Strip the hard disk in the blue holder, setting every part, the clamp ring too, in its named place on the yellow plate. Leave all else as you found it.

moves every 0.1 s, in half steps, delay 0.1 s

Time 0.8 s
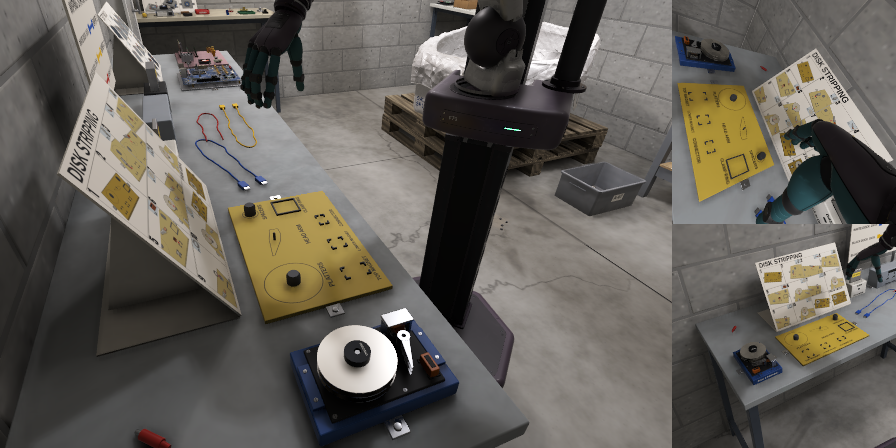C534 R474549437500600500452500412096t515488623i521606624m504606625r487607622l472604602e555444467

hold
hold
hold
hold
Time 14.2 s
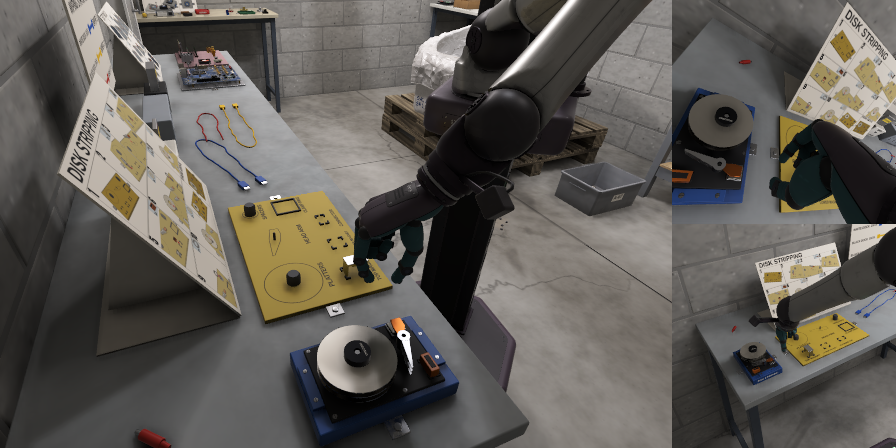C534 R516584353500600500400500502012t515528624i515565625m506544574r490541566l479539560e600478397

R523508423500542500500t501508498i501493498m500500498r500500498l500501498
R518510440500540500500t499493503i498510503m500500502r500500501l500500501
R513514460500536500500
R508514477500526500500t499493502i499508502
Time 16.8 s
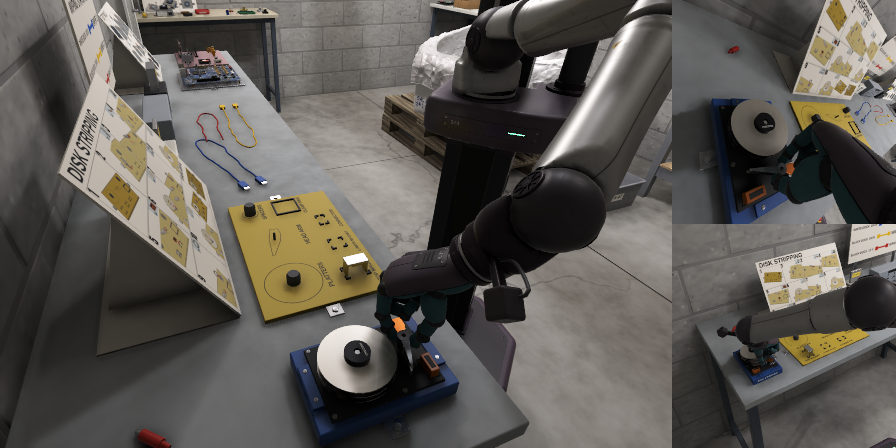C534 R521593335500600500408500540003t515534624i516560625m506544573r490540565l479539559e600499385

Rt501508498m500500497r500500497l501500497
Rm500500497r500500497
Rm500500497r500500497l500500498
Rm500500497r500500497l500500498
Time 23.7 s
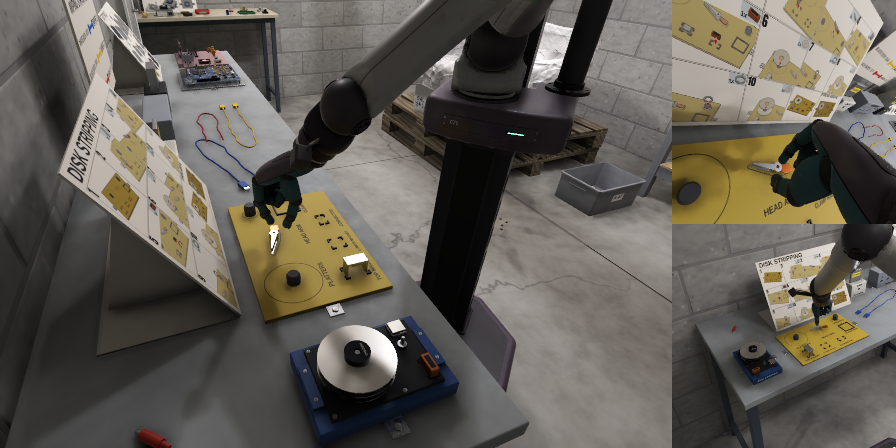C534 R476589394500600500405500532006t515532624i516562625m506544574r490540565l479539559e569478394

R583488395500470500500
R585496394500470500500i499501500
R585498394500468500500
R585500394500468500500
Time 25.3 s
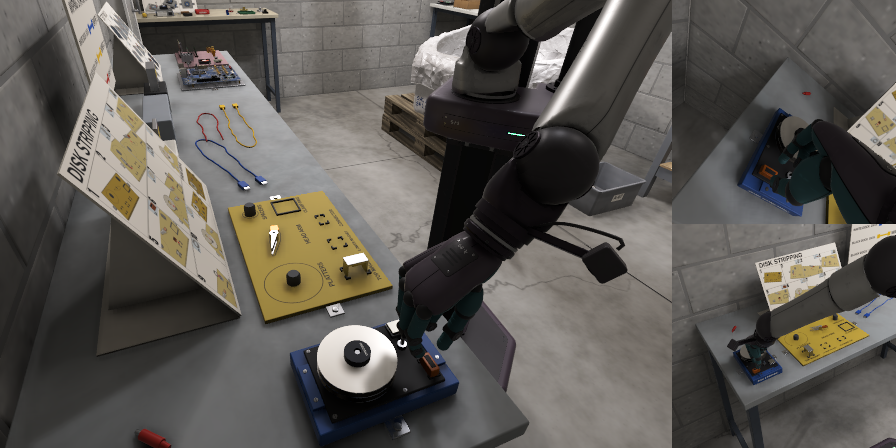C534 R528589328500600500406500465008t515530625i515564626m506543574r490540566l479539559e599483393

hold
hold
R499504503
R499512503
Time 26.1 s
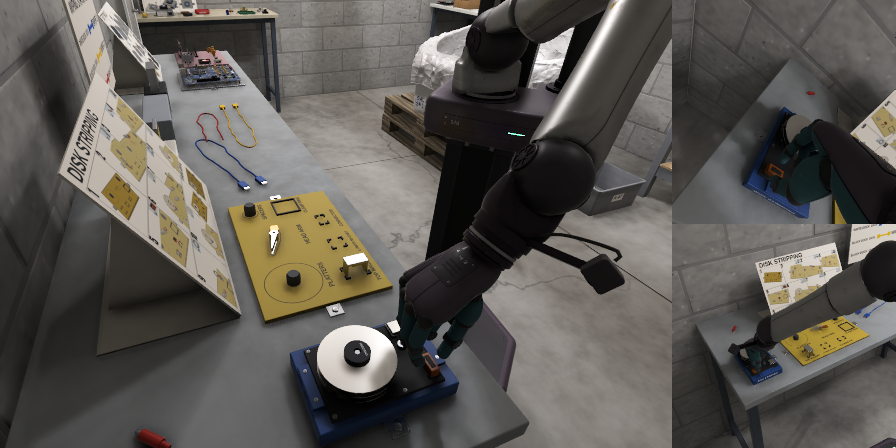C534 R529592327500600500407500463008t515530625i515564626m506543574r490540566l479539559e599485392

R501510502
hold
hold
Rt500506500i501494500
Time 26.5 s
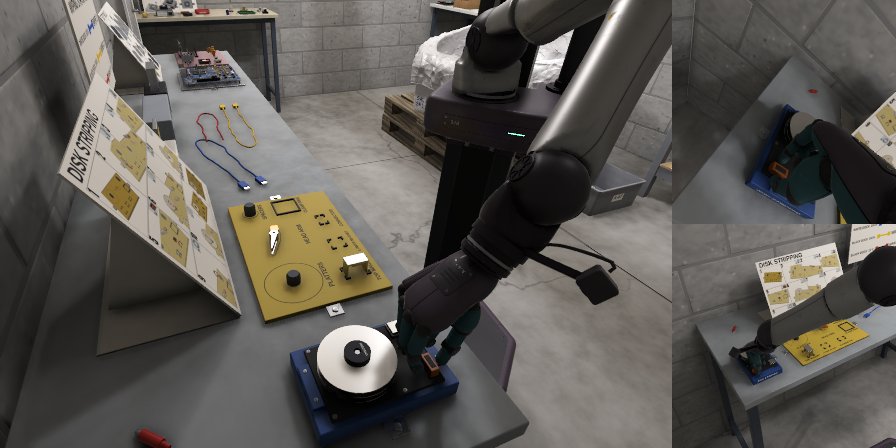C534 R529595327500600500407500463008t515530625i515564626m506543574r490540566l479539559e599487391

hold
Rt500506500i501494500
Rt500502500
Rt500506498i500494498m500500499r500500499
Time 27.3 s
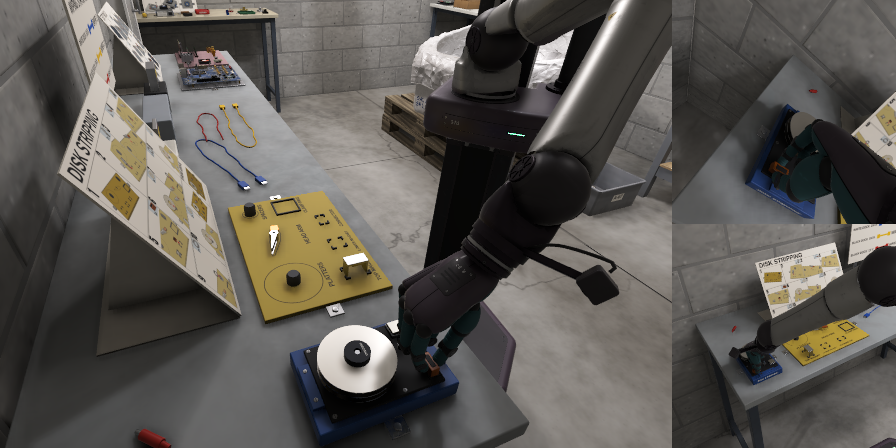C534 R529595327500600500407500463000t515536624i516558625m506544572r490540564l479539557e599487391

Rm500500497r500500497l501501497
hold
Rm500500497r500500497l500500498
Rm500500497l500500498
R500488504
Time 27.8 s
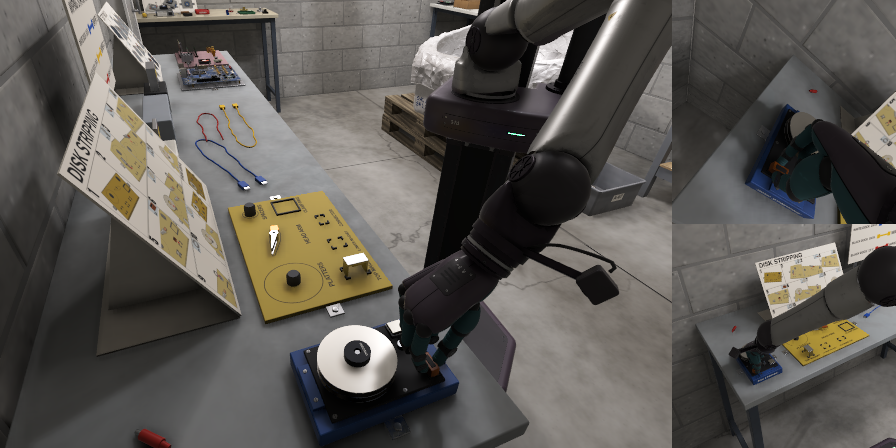C534 R529595327500600500407500463000t515536624i516558626m506544569r491540560l480540554e599487391

R497476508m500500497r499501498l500501498
R490468526
R482468549
R470476578m500501498r500501499l500501499
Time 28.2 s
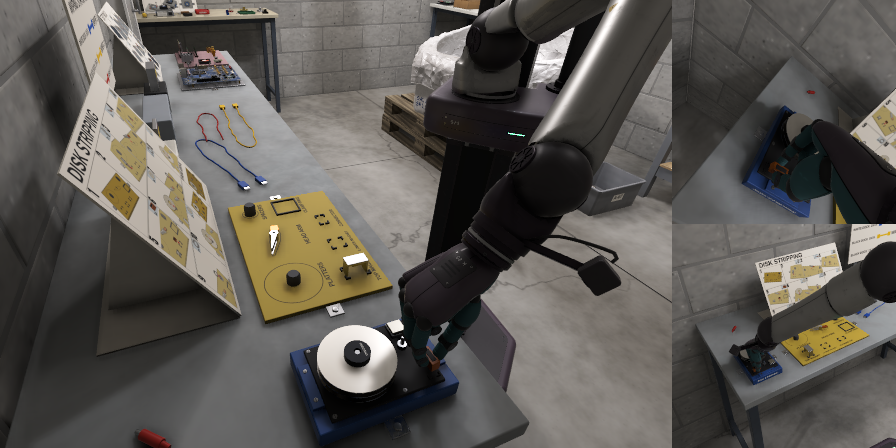C534 R528592328500600500407500463000t515536624i516558626m506544564r490541557l479540552e599484392

R461484597
R454492616
R451498623r500502499l500501500
R451500630
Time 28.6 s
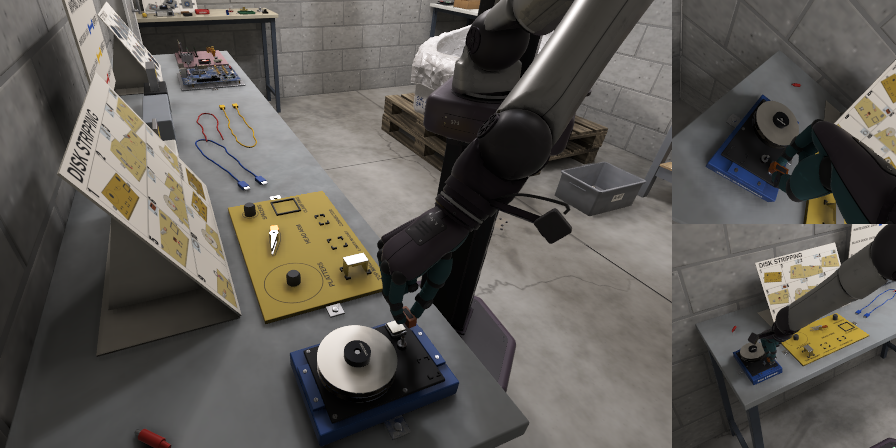C534 R522589343500600500407500463001t515536624i516558626m506545563r490542556l478541551e596476397

R451500630
R449498631
R449498631
R449498631
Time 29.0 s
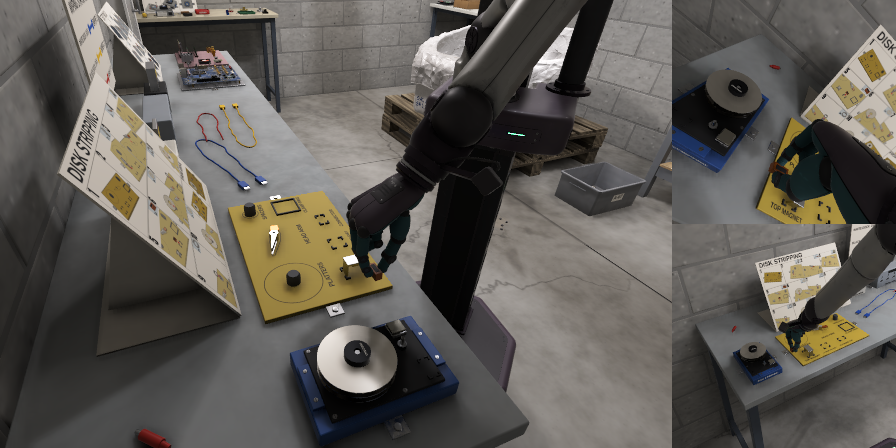C534 R514589363500600500407500463001t515536624i516558626m506545563r490543556l478542551e588468402

R451500630
R449500631
R451504630e412478533
R452508625e410488530
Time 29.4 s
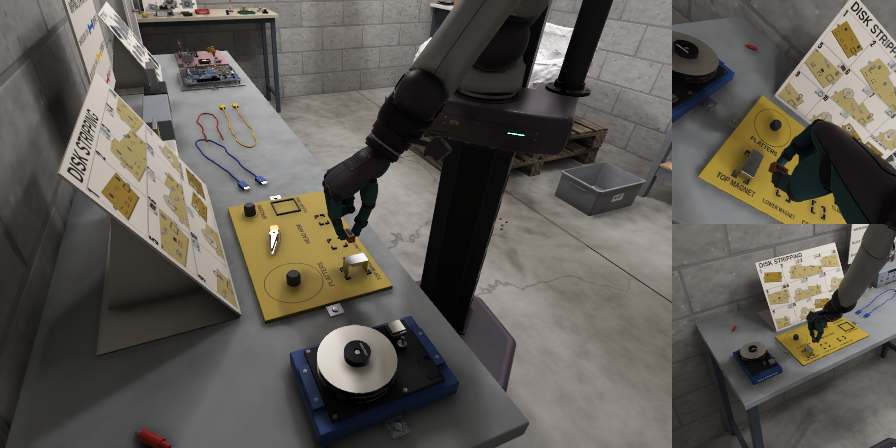C534 R504589388500600500407500463001t515536624i516558626m506545563r490543556l478542551e574462408

R455514617e413498524
R463524601
R470530582
R481534556
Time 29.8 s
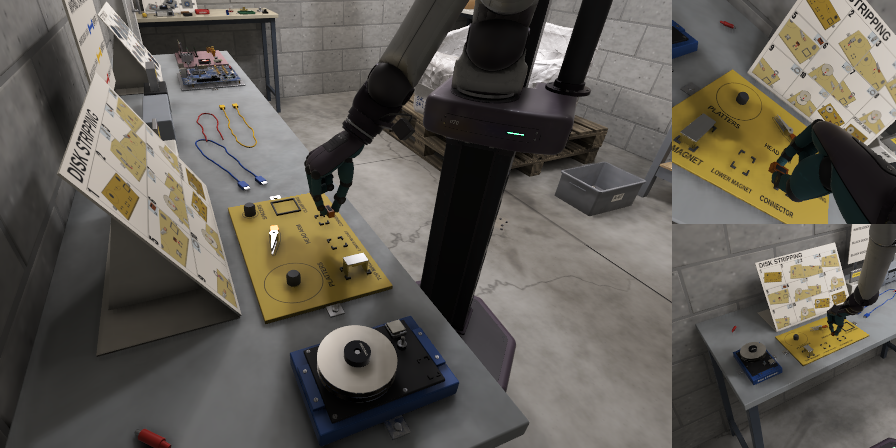C534 R496591409500600500407500463001t515536624i516558626m506545563r490543556l478542551e558461412

R488534533
R496524515t502510498
hold
hold
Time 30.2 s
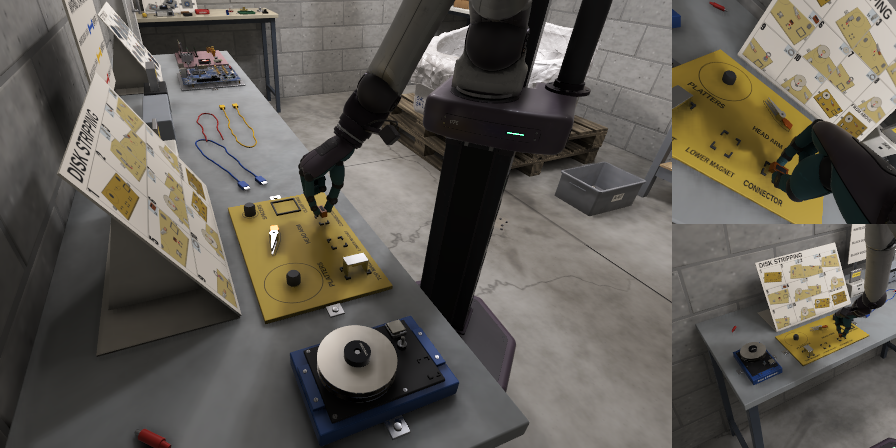C534 R493597416500600500407500463001t515536624i516558626m506545563r490543556l478542551e550466410

hold
hold
R500500500
R500502500
R500506500
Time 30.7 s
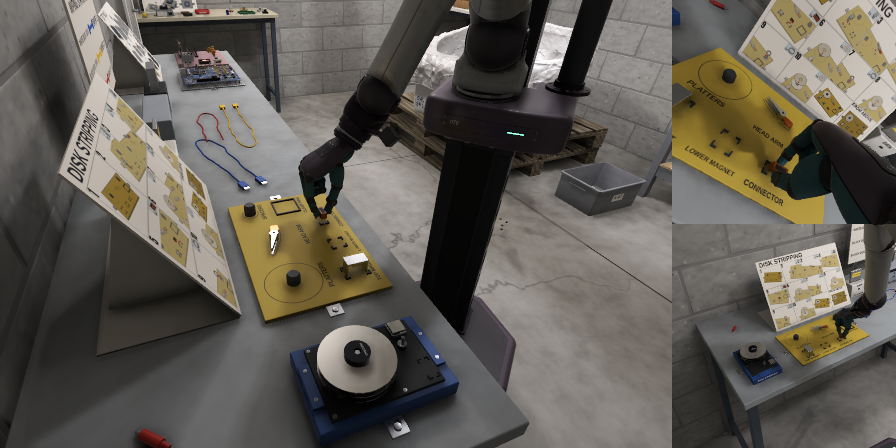C534 R493597416500600500407500463001t516536625i516558626m506545563r490543556l478542551e550467410

R500510500
R501512502
R501510502
R501506502
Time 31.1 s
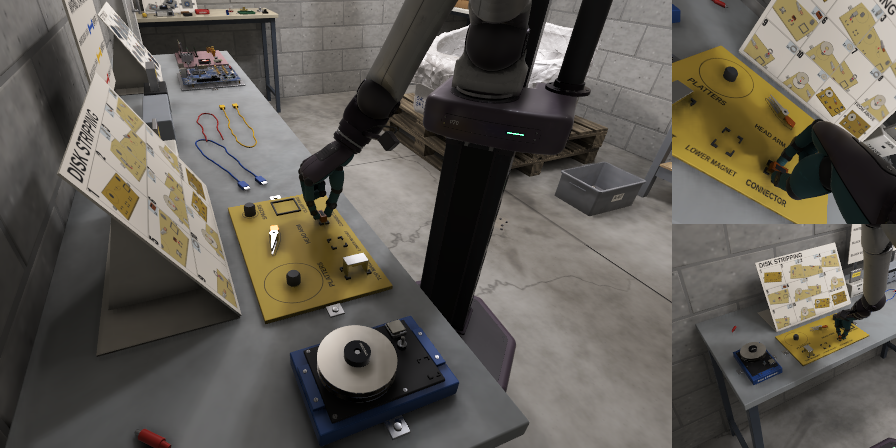C534 R493599416500600500407500463001t516536625i516558626m506545563r490543556l478542551e549468408

R501504502
hold
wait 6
Rt502508497i501493498m500500501
Rt501496501i500507502m500497512
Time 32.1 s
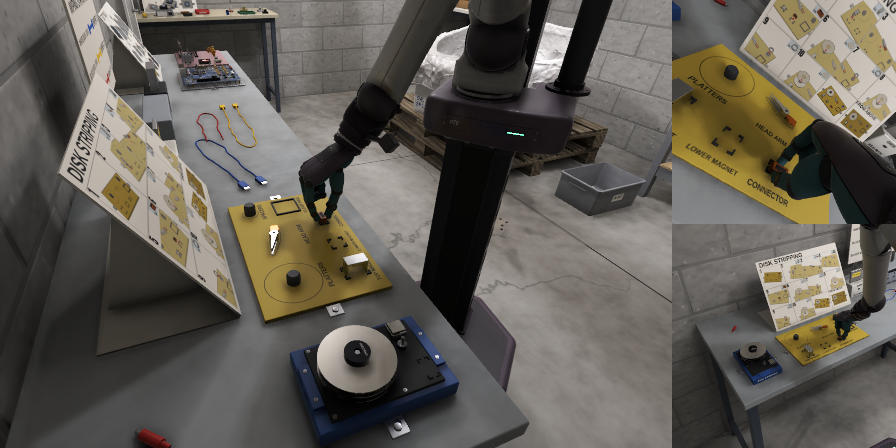C534 R493600416500600500407500463001t516536625i516558626m506545563r490543556l478542551e548469407

Rt500479502i501520503m499504536r500499502l500499501
Rt499463501i503533501m497537557r500498505
R501500502t499461498i506538497m498561547r500496507l501497505
Rt499472495i506522497m501554522r500498507l501498504
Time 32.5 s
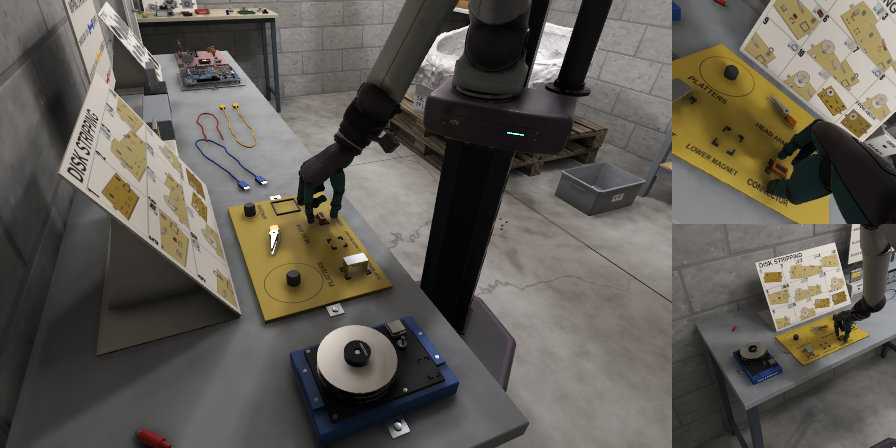C534 R493600416500600500407500463033t516516627i517578629m504550603r490542558l478541552e548469407

Ri504514497m504528503l500499503
Rt500494498m502510499r500501503l500500502
hold
R501498502l501500502
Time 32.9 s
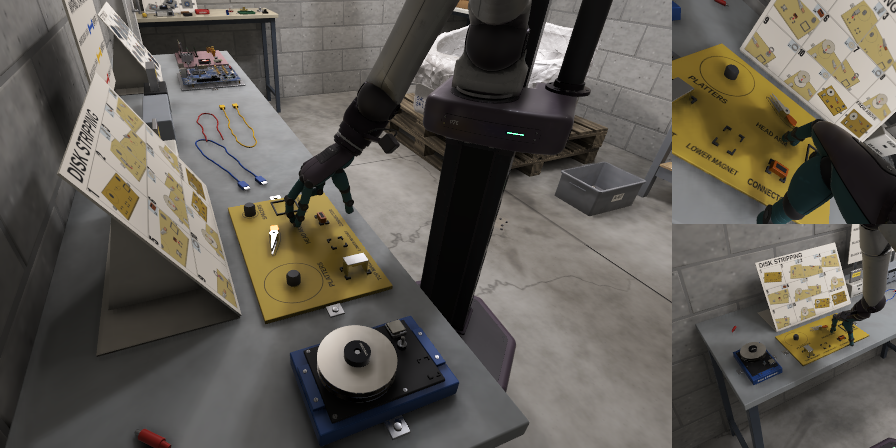C534 R493600416500600500407500463096t515489623i523602626m506604626r490540565l478539556e548470407

R500484500500502500500
R501464497500504500500t500508501i500496500m500495500l500500502
R502438484500512500500t500518501i500489500m500488500l500500502
R505422465500518500500m500488500
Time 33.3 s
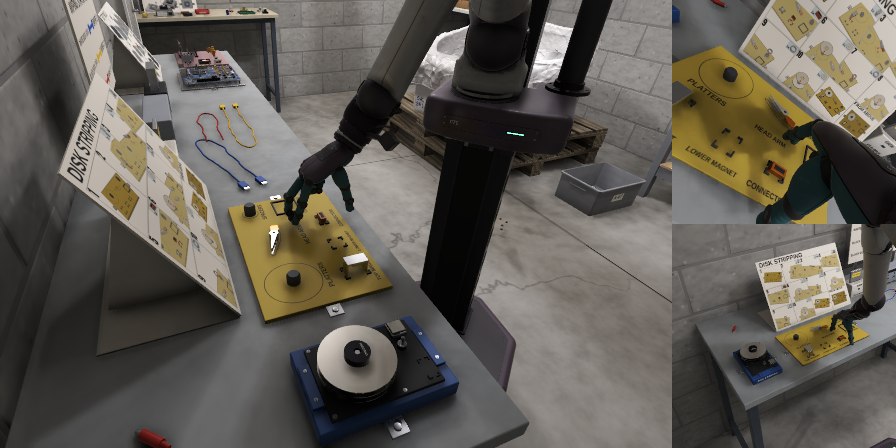C534 R493598415500600500407500464096t515490623i523602626m506605625r490541566l479539558e550467409

R510422432500526500500t500514500i501494498m500488500
R515434402500530500500t500514500i501491499m500488500
R520456378500534500500t500514500i500487500m500488500
R521474367500536500500t500505500i500487500m500488500
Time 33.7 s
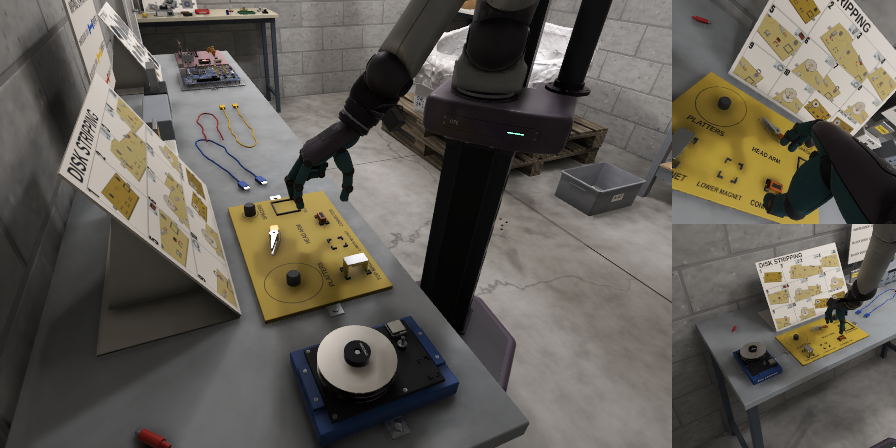C534 R494586408500600500403500475068t515508624i524591625m506590625r490541566l479539560e566458414

R521488362500538500500t500503500i500489500m500490500
R521494362500538500500i500495500m500495500e588572432
R520498365500538500500t500502500i500497500m500497500
R519498366500540500500t500501500
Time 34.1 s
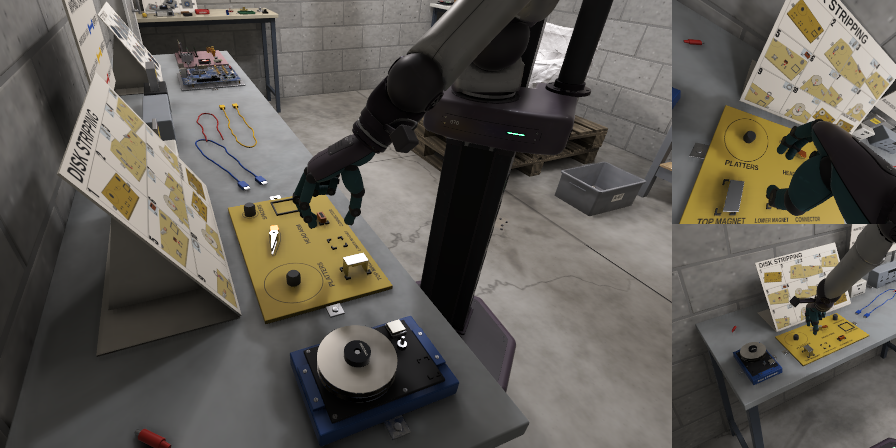C534 R498582381500600500400500500042t515518624i524575625m506575625r490541566l479539560e585468402

R519498366500540500500t501509499i499495500m500494499r500500498l500500498
R519500366500540500500t500503500i500499500m500499500r500499500l501500500
R520500365500538500500t500510499i500495500m500495499r500500498l500500499
R519500368500536500500t499497501i500502501m500502501r500500501l500500501
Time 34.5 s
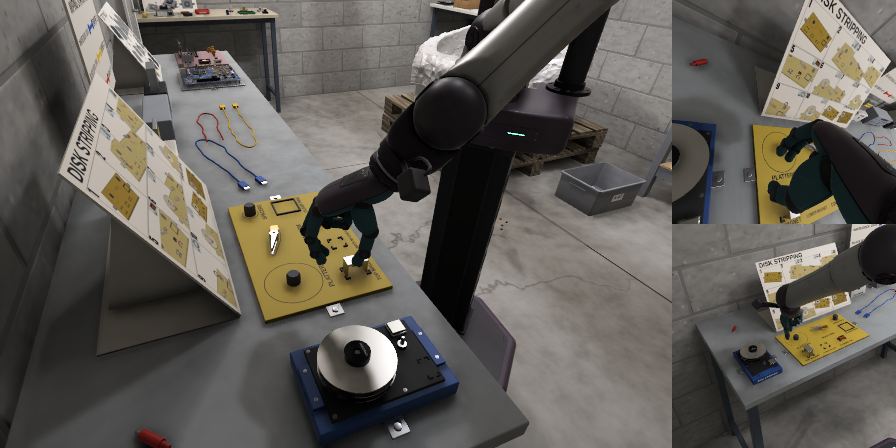C534 R502582357500600500403500524033t516524624i523571625m506571625r490540565l479539559e593482392

R517502377500534500500i500502500
R515506389499532498500t500494501i500503500
R511512415499530498500
R509516440497526499500
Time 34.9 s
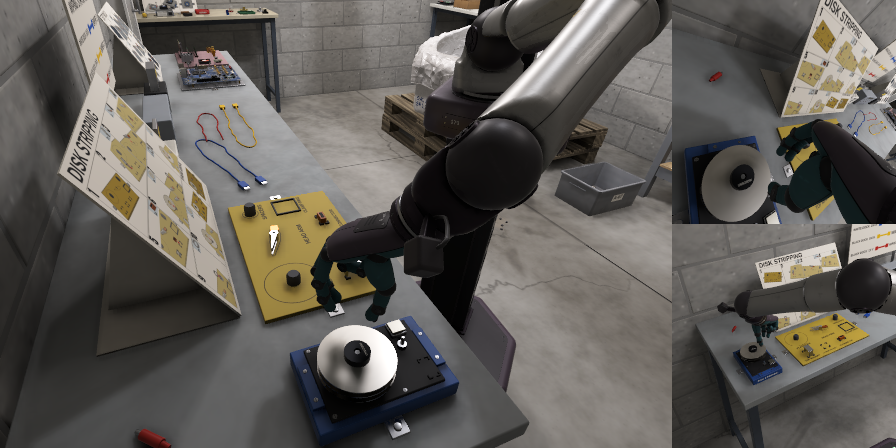C534 R505582335500600501410499544037t515521625i524573625m506573626r490540566l479539559e589497384

R505514467
R503506488500508500500
R501500497500502500500
R499498503
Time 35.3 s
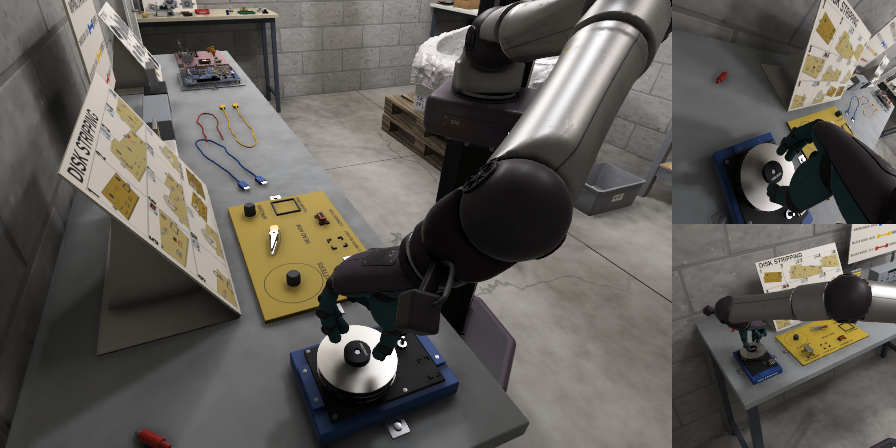C534 R506585326500600500416500555038t515520625i524573625m506573626r490540566l479539560e583506381

hold
hold
R499504503
R499510503
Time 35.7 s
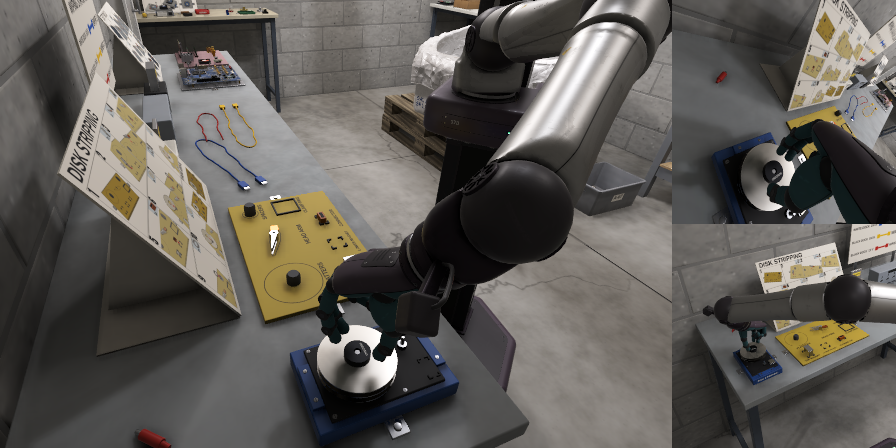C534 R506585326500600500417500555038t515520625i524573625m506573626r490540566l479539560e583506381

R497516503
R497518503
R499516503
R499514503
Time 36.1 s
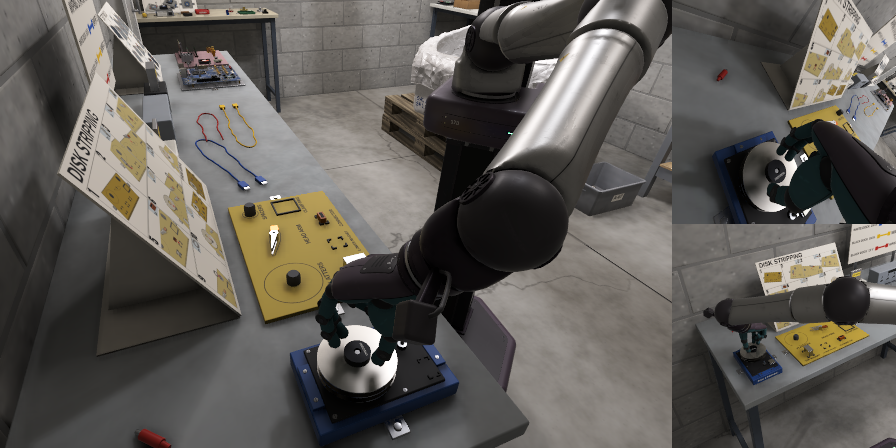C534 R506587326500600500416500555038t515520625i524573625m506573626r490540566l479539560e582507380

hold
hold
Rt500507500i500495500m500495500
hold
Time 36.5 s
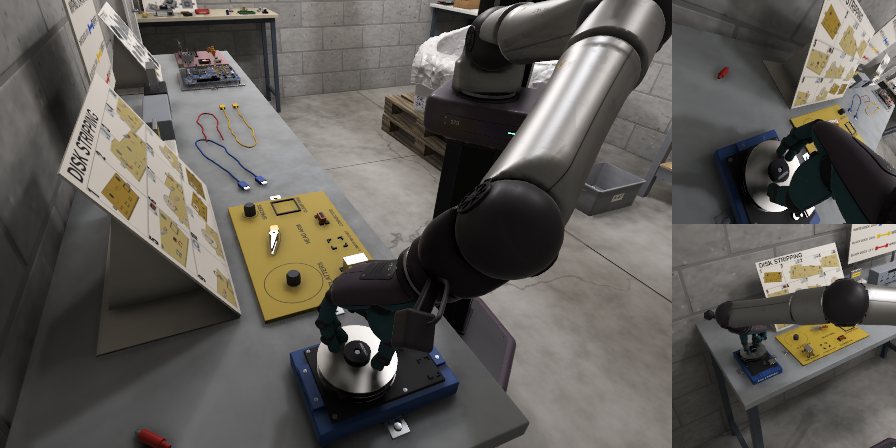C534 R506589326500600500416500555038t515520625i524573625m506573626r490540566l479539560e582508380

Ri500495500m500494500
R500502504t500506500i500495500m500494500
Rt500501500i500495500m500497500
Rt500503499i500499499m500499499
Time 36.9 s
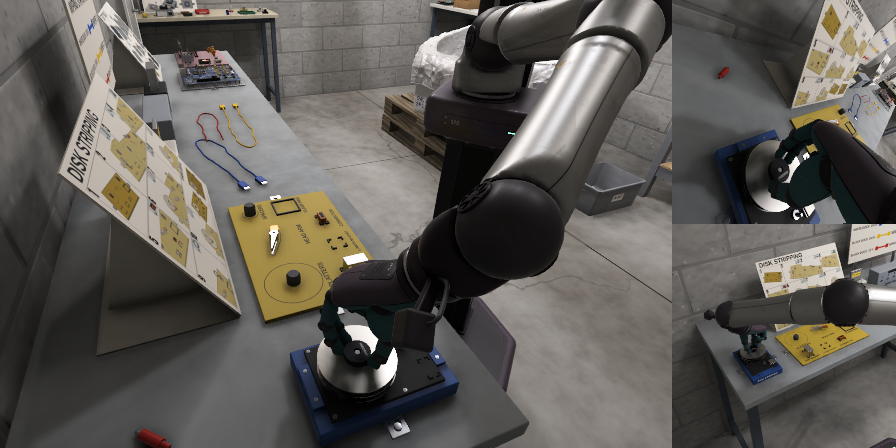C534 R506589326500600500416500555028t515525625i524567626m506567626r490540566l479539560e582508380

Rt501513497i499496499m500495498r500500499l500500499
Rt502524493i499491497m500490496r500500497l500500497
R500502504500498500500t503531489i498486496m500486494l501500497
R500502504500488500500r500500497
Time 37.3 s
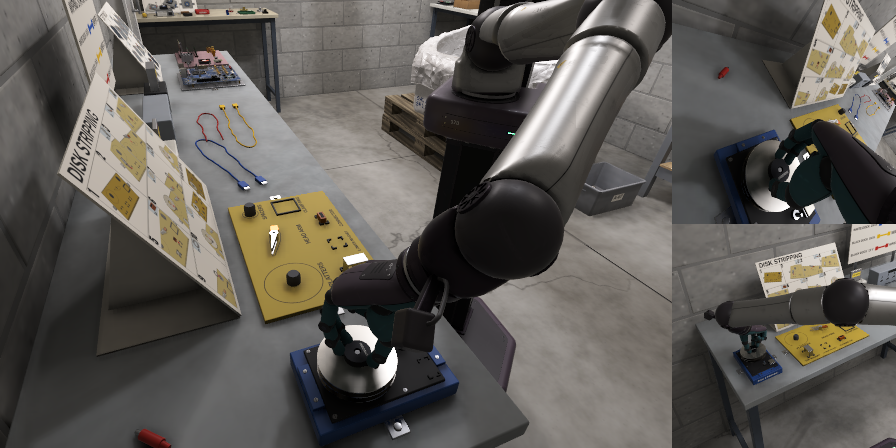C534 R506589326500600500416500555026t515526625i524566625m506567625r490540565l479539559e582508380

R500500504500476500500i498486496m499485495r500500497l501501498
R500500504500456500500l501500498
R499500503500436500500r500500497l500500498
R499500503500414500500t501528490l500500498
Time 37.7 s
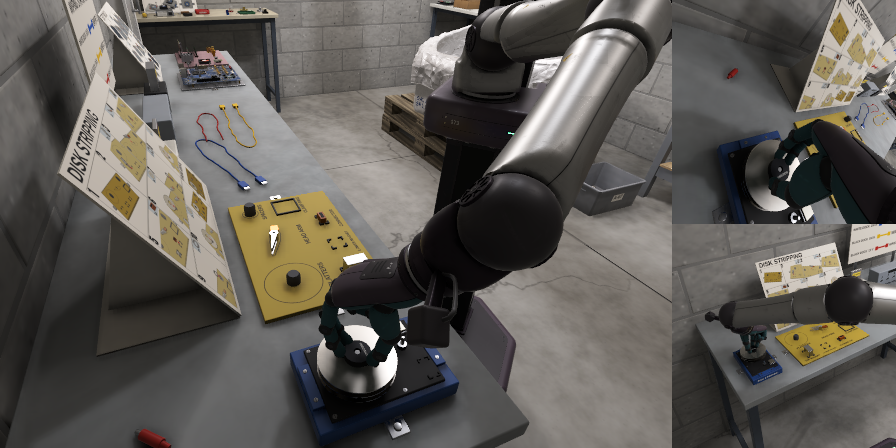C534 R506589326500600500410500544023t517527624i524565625m506565625r490540561l479540555e585505381

R498500501500400500500t498529490m500488495r500500497l500500498
R498500501500398500500
R500500500498406501500t497523493i498489497m501491496l500501499
R501500502498436501500t498509498i499496499m500496499r500500501l500501500
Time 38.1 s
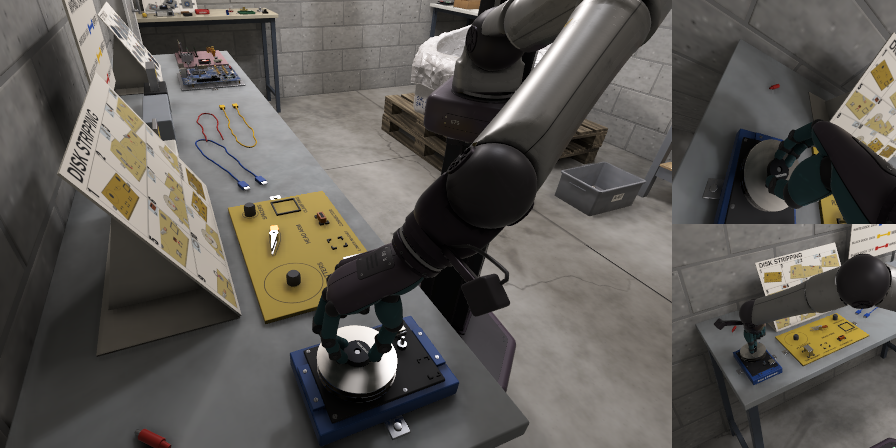C534 R506589326501600500400501491022t520527625i524565625m505564625r491540558l479540553e587492386

Rt502499500i500501500m500501500l500500501
Rt502498500i500503500m500503500
R501502502500498500500t501496500i500505500m500505500
Rt498487500i500515500m500515500r500500502l500500502
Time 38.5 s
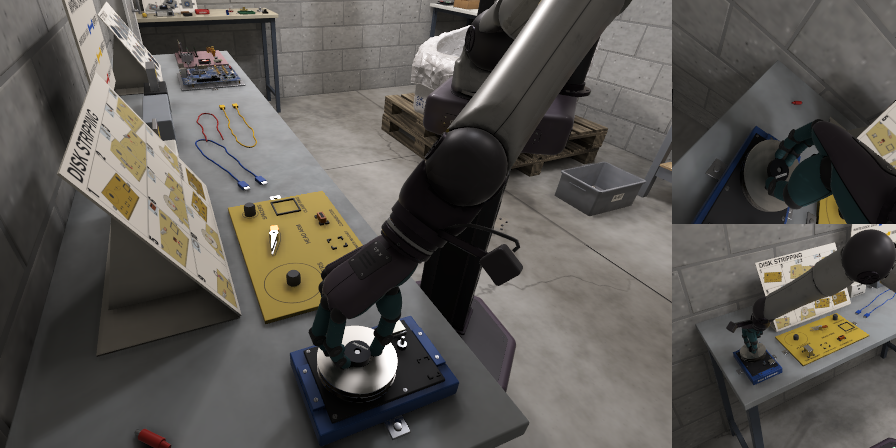C534 R506589326500600500407500463026t520525625i524567625m505566625r491540559l479540553e582485389

Rt496486499i500516499m501516499r500499503
Rt494487499i500514499m502514499r499501504
Rt495492499i500505500m502508500r499501504l500500502
Rt496496499i500498500r500501503
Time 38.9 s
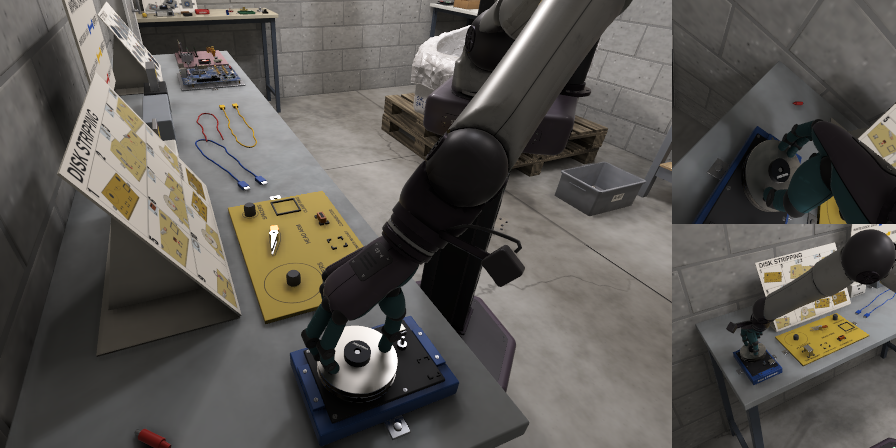C534 R506589326500600500407500463055t517512624i524583625m506582624r490540562l479540555e582485389

Rt499504500i500498500r500500503l500499504
Rt501517499i499494500m499494500r500500499l501499502
Rt503527497i499490500m499489499r500500497l501500499
Rt503530494i499487499m499485498
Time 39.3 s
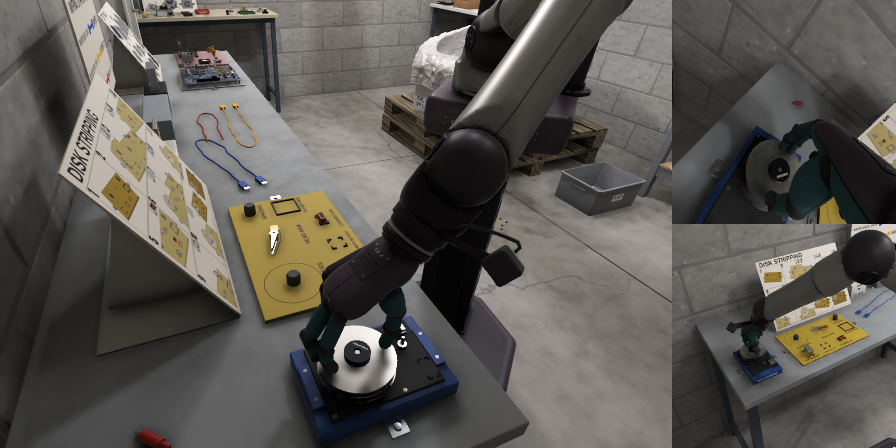C534 R506589326500600500407500463053t514515624i524582625m507584625r490540565l479539559e582485389

R497500503t502518496i500490499r500500497l501500497
R477498503t501510499m500495500r500500497l501500498
R456496504t500503500i500500501m500501501l500500498
R440496506t499496501i501506501m500506502r500500497l500500498
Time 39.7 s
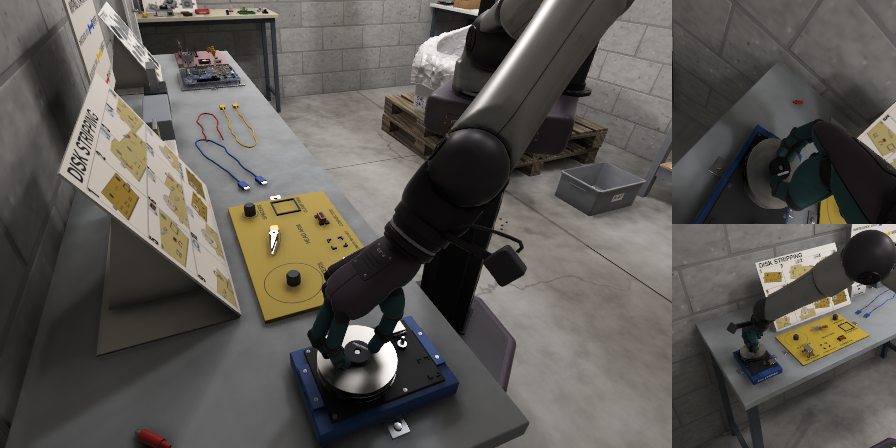C534 R507589326500600500407500463026t516528623i523569624m506570623r490540561l479539555e582485389

R433498507t498499500i501507501m500507502r500501499l500501499
R437500495t499499500i501508501m500507501r500500505l500500505
R451498473t504502499i500505500
R479498457
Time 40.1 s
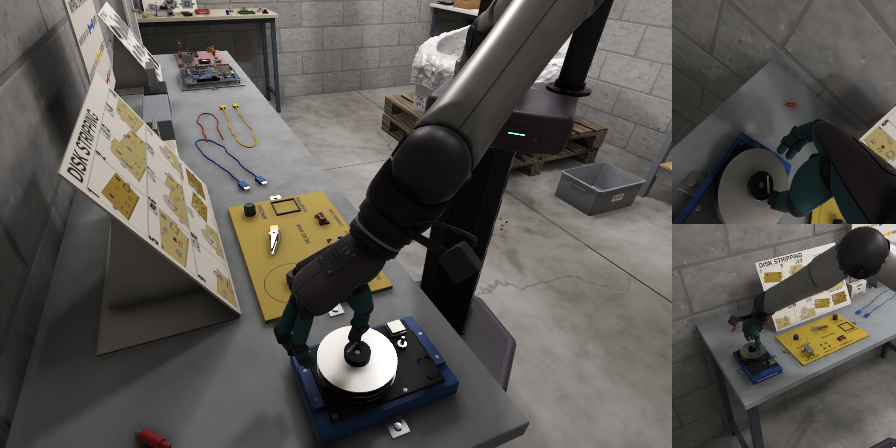C534 R496589327501600500407501463049t511513625i524576625m506577625r490541561l479540555e573486389

R504498453t506502500r500500502
R529498461t506500500r500500502l500500501
R546496476t506498501
R549498503t504496501
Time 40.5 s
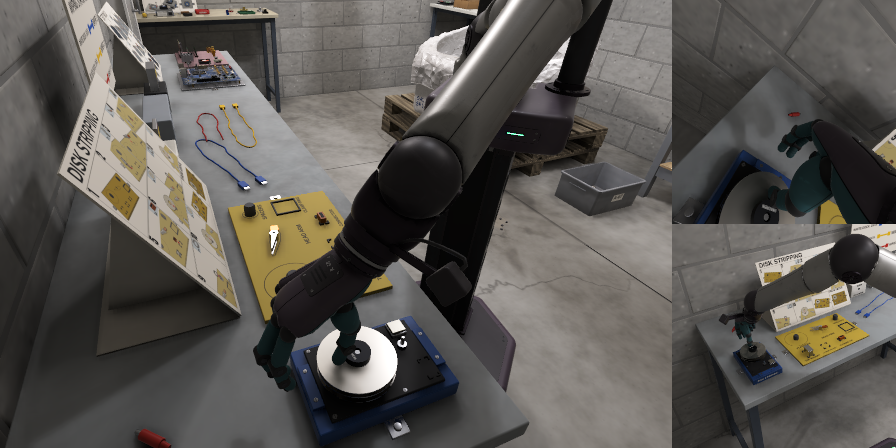C534 R494589321500600500407501463047t513517624i524579625m506579625r490540565l479539559e571490387

R542498528
R522498545t499494500
R498498551
R472498542t495497500
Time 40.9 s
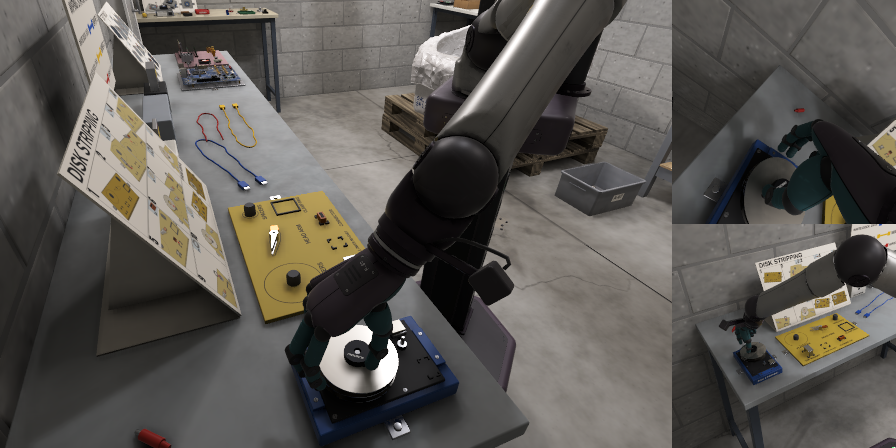C534 R502589321500600500407500463049t521516625i524579625m506579625r490540566l479539560e578487388

R453498527t494501500
R446498501t493505500
R451498477t495510500
R476498458t500513500
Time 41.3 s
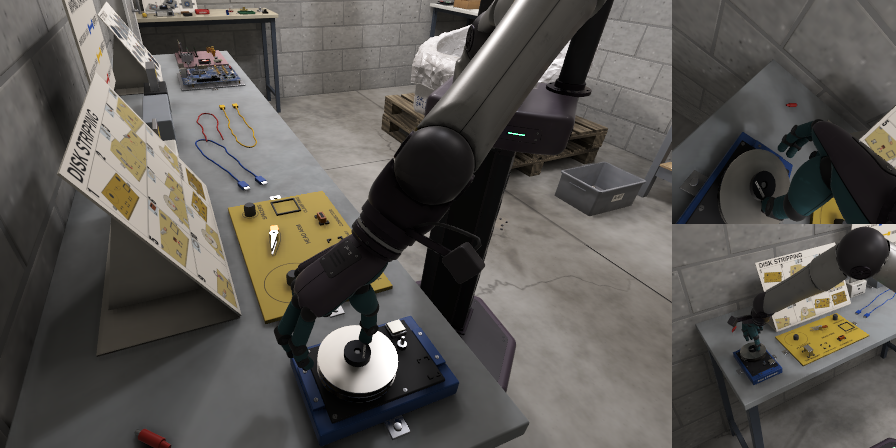C534 R497589327500600500407501463060t513504624i524579625m506579625r490540566l479539560e574485389

R500496450t505511500
R528498458t507507500
R544498475t507502500
R547498504t505499501
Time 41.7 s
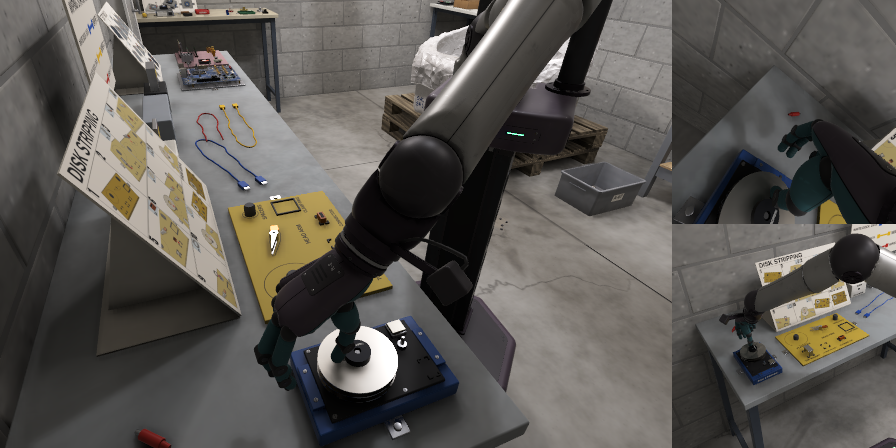C534 R494589321500600500407501463046t511519624i524579625m506579625r490540566l479539560e572490387

R542498526t503496501
R525498528t500494501
R512498519t497493501
Rt495493500
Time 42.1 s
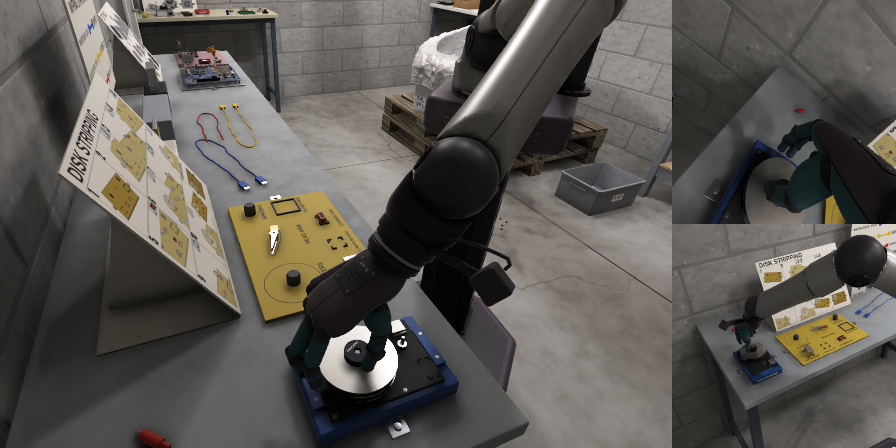C534 R502589320500600500407500463043t520521624i524579625m506579625r490540566l479539560e578488387

R498498505t494495500
Rt494497500
hold
hold
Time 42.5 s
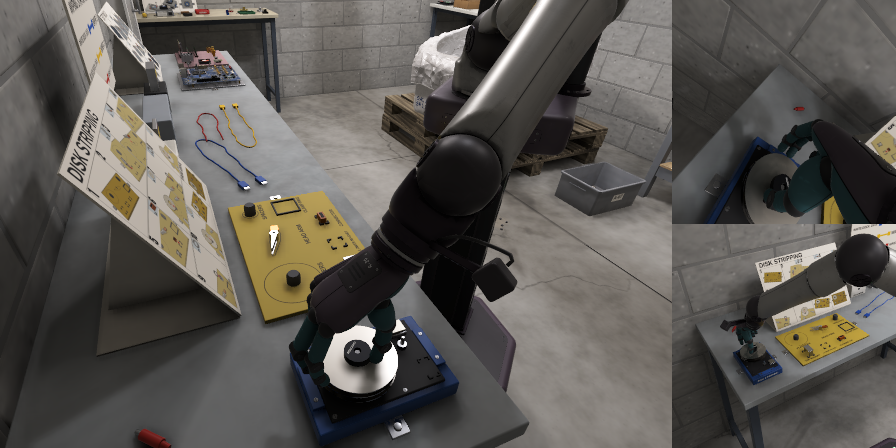C534 R503589322500600500407500463052t517512625i524579625m506579625r490540566l479539560e579487388

R492500521t497502499
R483500536
R466498538t497504499
R452496525
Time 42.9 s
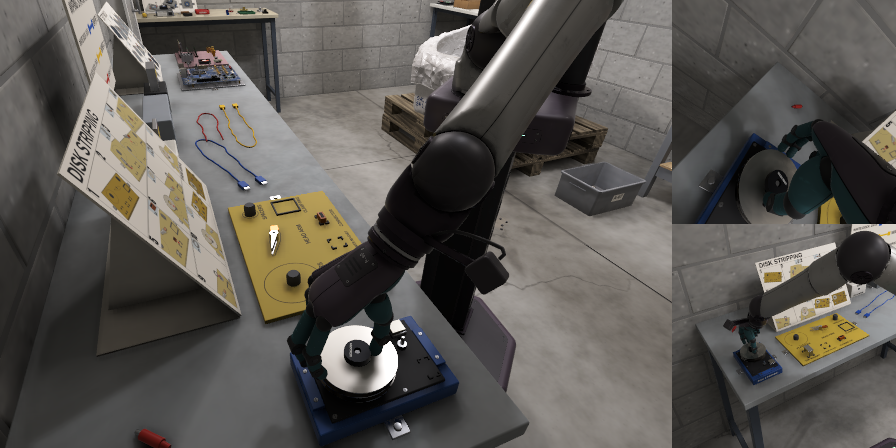C534 R502589325500600500407500463056t515508624i524579625m506579625r490540566l479539560e578486388

R447498499t497509500
R456498473t500510500
R481498456t503510500
R506498454t505506500
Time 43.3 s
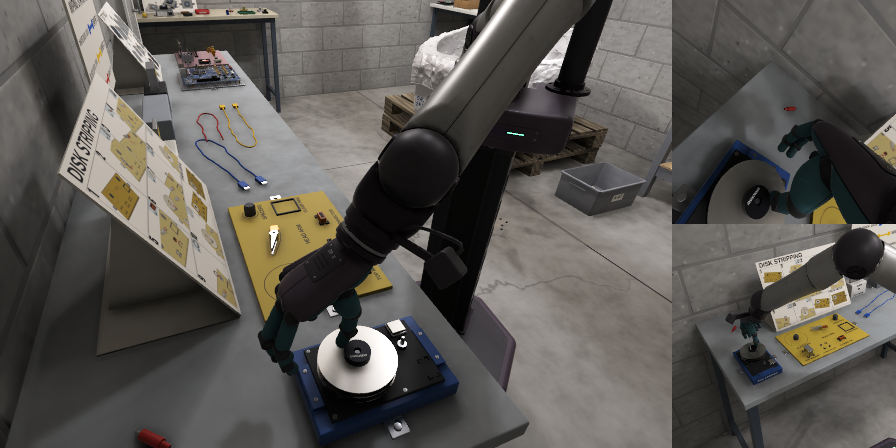C534 R494589324500600500407500463049t510515624i524579625m506579625r490540566l479539560e572487388

R529498466t505502500
R542498482
R544498507t502497501
R540498528t501495501
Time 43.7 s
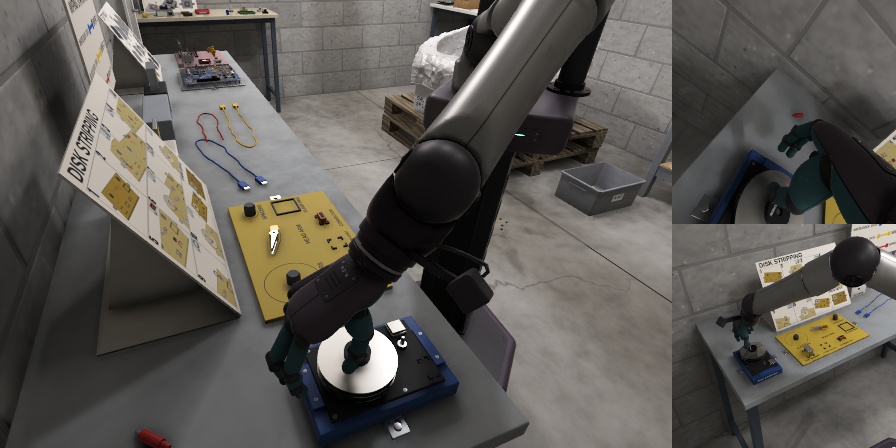C534 R498589318500600500407500463042t516522623i524579625m506579625r490540566l479539560e573490386

R519498549t500492501
R495500554t497492501
R468500547t494493500
R450500530t491498500
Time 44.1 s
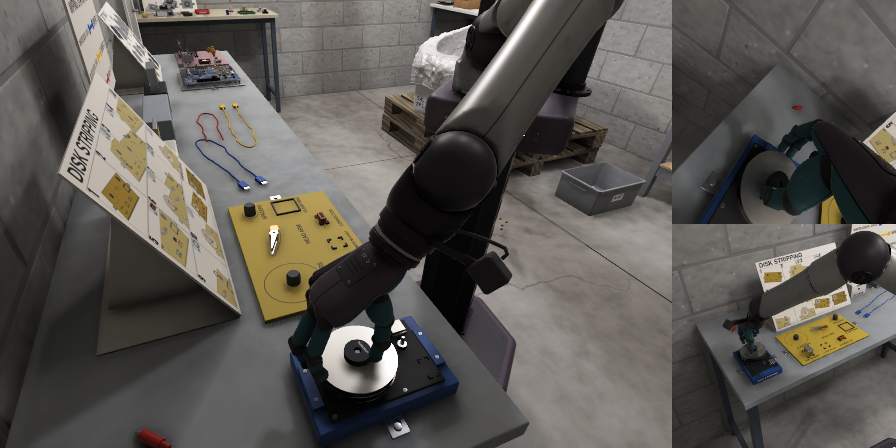C534 R502589324500600500407500463054t522510625i524579625m506579625r490540566l479539560e578486388

R445498504t491504499
R453498477t495511500
R477498457t501512500
R503498451t505511500
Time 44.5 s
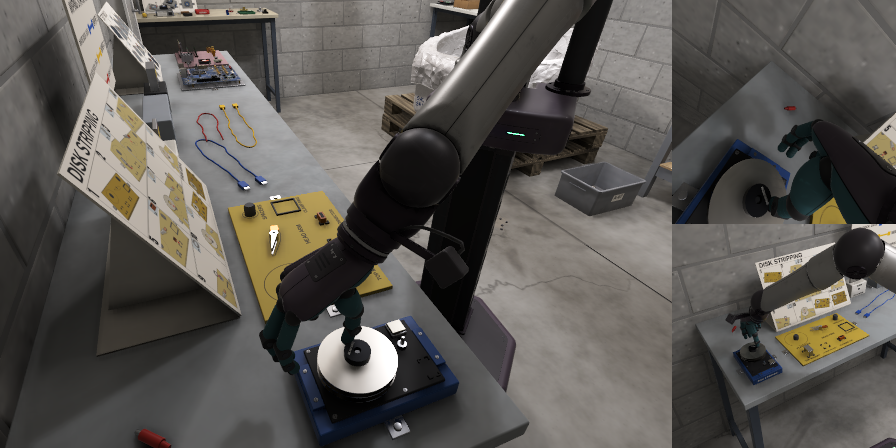C534 R495589326500600500407501463057t508507624i524579625m506579625r490540566l479539560e572487388

R529498461t507507500
R545498478t507502500
R547498508t505498501
R539498531t504495501
